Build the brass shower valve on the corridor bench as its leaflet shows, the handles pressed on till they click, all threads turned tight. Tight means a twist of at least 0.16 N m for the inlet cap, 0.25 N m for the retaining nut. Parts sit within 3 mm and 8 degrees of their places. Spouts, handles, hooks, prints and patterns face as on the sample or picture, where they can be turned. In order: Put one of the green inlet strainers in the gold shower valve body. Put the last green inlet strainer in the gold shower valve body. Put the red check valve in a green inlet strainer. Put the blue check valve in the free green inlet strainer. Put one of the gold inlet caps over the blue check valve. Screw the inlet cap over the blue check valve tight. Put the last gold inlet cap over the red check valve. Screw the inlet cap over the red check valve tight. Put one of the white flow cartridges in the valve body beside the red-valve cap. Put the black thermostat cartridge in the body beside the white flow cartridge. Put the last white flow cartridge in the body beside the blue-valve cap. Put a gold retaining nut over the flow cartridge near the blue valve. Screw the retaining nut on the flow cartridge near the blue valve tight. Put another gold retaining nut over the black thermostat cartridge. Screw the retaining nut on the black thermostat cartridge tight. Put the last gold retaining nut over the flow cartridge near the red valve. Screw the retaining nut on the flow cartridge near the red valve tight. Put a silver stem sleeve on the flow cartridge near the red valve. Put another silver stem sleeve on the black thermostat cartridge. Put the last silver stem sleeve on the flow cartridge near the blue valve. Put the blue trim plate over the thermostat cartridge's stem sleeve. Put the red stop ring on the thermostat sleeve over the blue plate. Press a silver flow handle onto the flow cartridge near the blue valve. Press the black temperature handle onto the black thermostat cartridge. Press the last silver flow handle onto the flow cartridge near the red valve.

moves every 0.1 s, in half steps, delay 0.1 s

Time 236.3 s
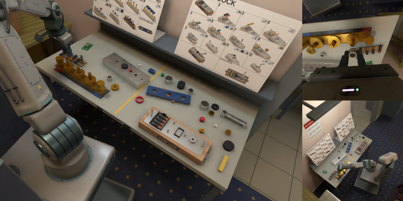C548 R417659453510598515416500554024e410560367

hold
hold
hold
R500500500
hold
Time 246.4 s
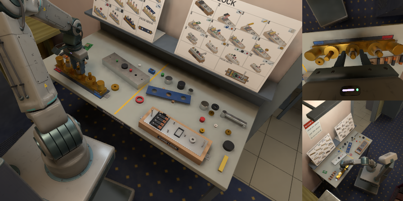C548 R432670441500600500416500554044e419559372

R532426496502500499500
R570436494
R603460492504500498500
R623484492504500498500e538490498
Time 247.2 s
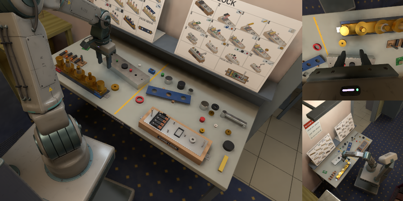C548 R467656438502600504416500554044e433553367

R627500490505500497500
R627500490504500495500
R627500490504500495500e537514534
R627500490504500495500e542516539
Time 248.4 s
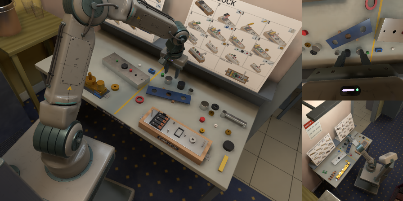C548 R546657432508599514416500554044e467563386

R618528495504500495500
R598556503
R573576508504502498500
R541574512
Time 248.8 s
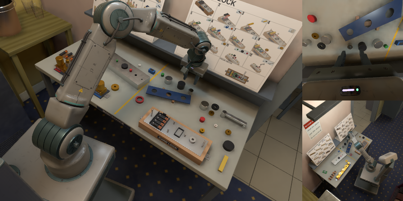C548 R568665431510598516416500554044e484574391

R516558512502500499500
R502530508
R499512503
R500502500
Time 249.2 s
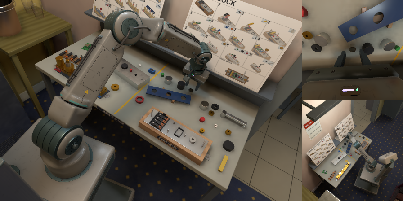C548 R572675433510598517416499554044e490582394

R500502500
hold
hold
hold
R501508502
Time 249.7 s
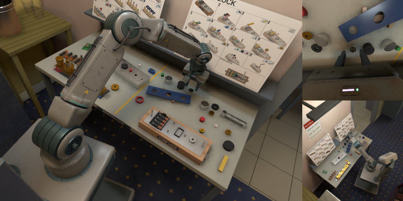C548 R572675433510598517416499554044e491582394

R502520504
R505536504e506522515
R504544507
R505542509
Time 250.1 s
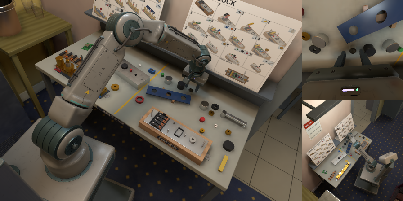C548 R572679433510598517416499554044e492584396

R506530506
hold
R498504501
hold
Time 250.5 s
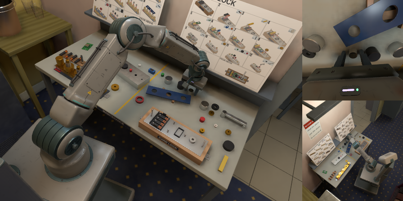C548 R573685435510598517416499554044e493588398

R500500500499500498460
R500498500499500498460
R500498500500500500468
hold
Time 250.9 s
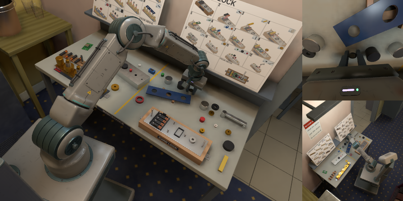C548 R573685435511598517416500554025e493588398

hold
hold
R496486497
R494466494
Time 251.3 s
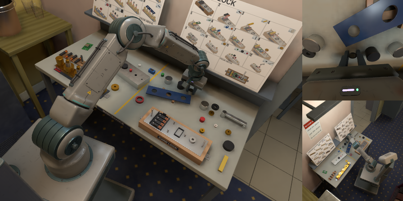C548 R573685435511598517416500554025e493588398

R489430488
R479406482
R457390480
R429396482
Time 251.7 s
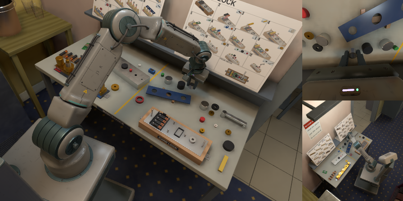C548 R570670432511598517416500554025e489580394

R400426489e410428465
R378458494e403436464
R366484501e405444461
R361496501e411450455
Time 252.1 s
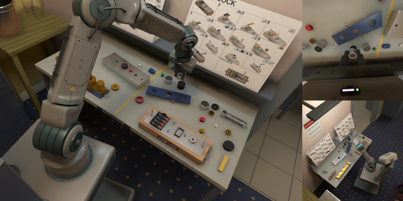C548 R545656430511598517416500554025e467562384

R363500500e418456451
R364502502e424462446
R364500502e433466441
R364500502e440470437
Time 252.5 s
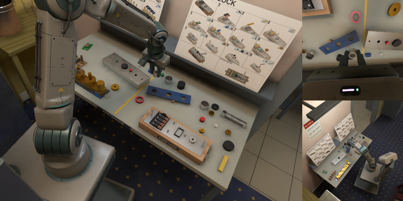C548 R520657430511598517416500554025e455556376

R364500502e447474438
R364500502e456478437
R364500502e465480440
R363500500e471484443
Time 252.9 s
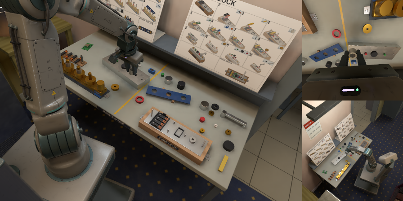C548 R492656430511598517416500554025e444550363

R362500503
R362500503
R367504503
R376508499
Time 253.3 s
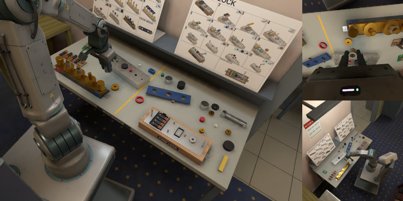C548 R464656431512598517416501554025e438548353

R407518501
R439524501
R471520502
hold
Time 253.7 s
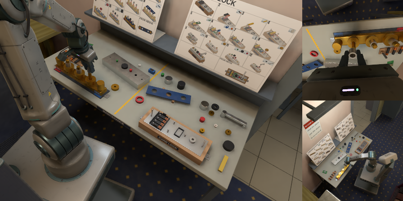C548 R447660431511598517416501554025e433548352

R502502499502500499500
R502500499
hold
hold
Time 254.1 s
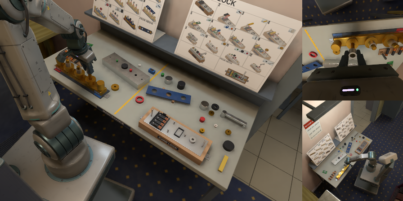C548 R447661431512598518416501554025e432548352

hold
R500506500
R500512500
R500522500
R500526500
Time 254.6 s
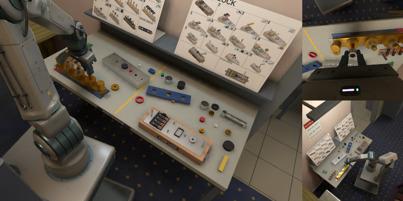C548 R447663431512598518416501554025e431549353

R502534499
R502538499
R502532499
R502522499
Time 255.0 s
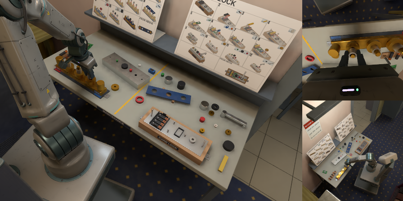C548 R447670430512598518416501554025e428551358

Re491504509
hold
hold
hold
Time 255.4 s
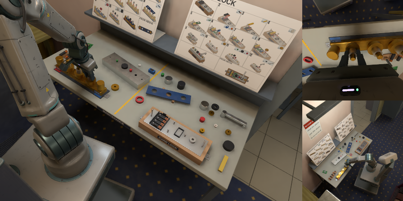C548 R447672430512598518416501554025e427552360

R502500499500500500519
hold
R500500500
hold
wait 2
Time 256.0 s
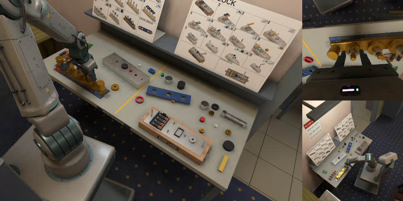C548 R447672430512598518416501554044e427552360

R500484500
R502464499
R513434499500504500500
R533418498498512501506
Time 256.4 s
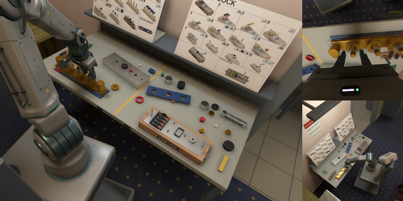C548 R447667430512598518416501554044e428550357

R573432496495528503500
R611458494494542506504
R632484496494550506500e501510536
R636496494494550506505e493516558
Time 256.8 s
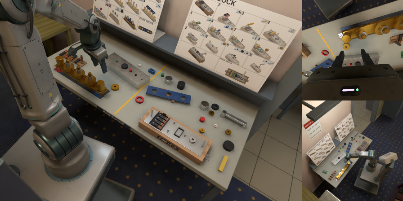C548 R464655430512599512429500571054e436548352

R636500494495550507500e498522574
R636500494495552507505
R638500493495552507500
R636500494498552508504
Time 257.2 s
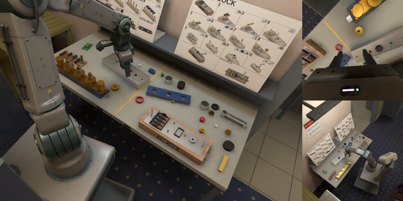C548 R492654428510599504460501592064e436552366

R636500494499550507500
R637502491499550507504
R635512492500550509500
R629528493500548509500e583562580
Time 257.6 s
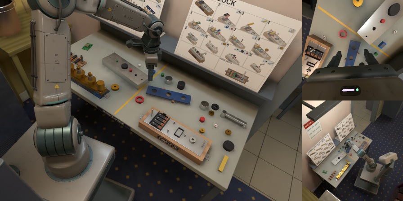C548 R520655427504600500495500600072e446560383

R604560493501538506500
R571586495500528504500
R536586499
R513566499502506499503
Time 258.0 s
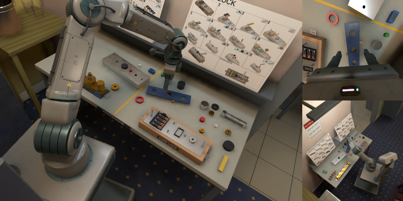C548 R539668426499600499520501598072e463573398

R499536503
hold
R500502500
hold
